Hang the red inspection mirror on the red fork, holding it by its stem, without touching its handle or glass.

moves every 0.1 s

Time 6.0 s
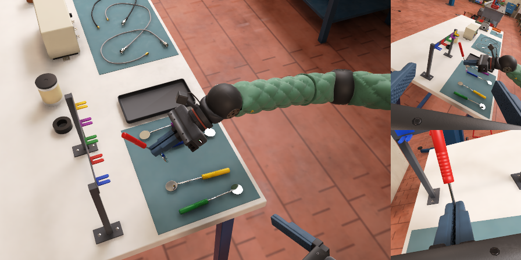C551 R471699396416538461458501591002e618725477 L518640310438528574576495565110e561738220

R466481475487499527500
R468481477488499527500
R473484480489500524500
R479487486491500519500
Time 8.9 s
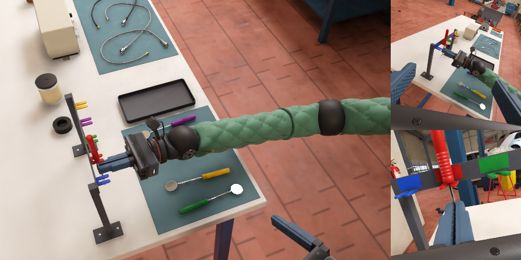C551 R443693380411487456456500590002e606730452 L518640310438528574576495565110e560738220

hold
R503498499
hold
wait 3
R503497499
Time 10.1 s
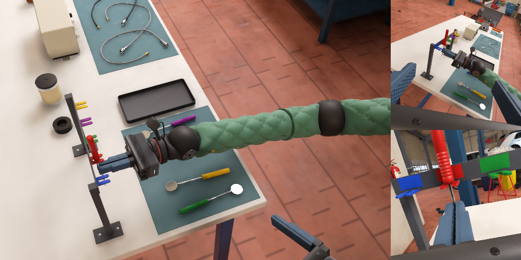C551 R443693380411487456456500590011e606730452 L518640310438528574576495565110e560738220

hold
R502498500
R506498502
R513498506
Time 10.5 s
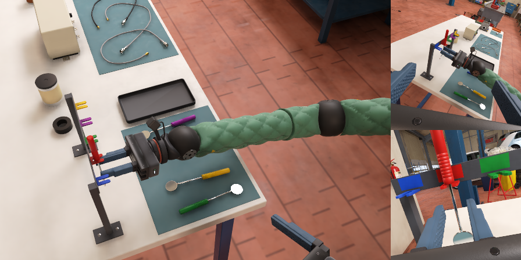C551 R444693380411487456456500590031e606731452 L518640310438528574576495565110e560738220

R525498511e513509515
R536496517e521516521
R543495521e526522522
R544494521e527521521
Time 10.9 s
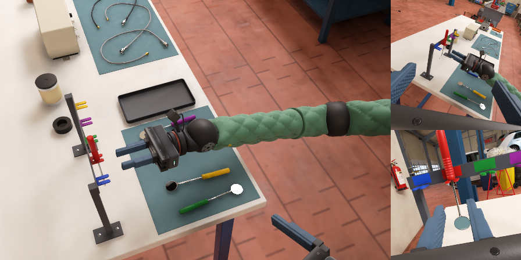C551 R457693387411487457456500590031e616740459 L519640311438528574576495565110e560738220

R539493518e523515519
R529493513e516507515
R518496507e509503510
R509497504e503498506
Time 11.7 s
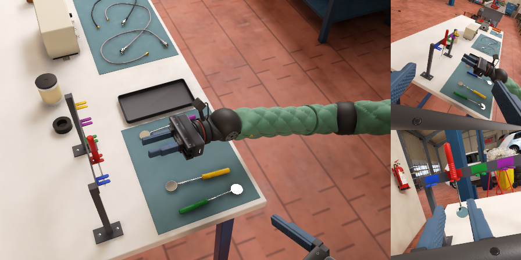C551 R470691393411487456456500590031e625746465 L518640310438528574576495565110e561738220

hold
hold
hold
hold
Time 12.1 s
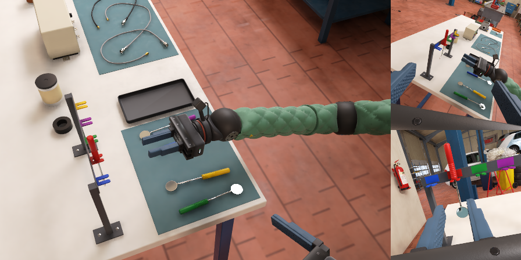C551 R470691393411487456456500590031e625746465 L518640310438528574576495565110e561738220

done
